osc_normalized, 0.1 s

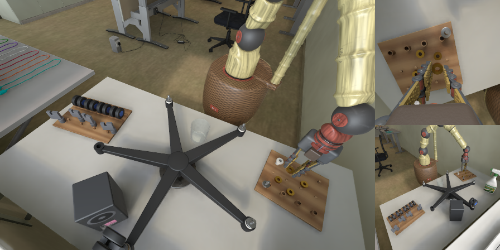R 361 475 114, 0 1 -100, -6 -100 -1, 25. Base. Camera 851 361 679, -48 -41 -78, -70 71 6

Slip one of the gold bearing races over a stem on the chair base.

[0.003, -0.155, 0.068, 0.000, 0.000, 0.000, 1.00, 0.000, 0.000, 0.000]
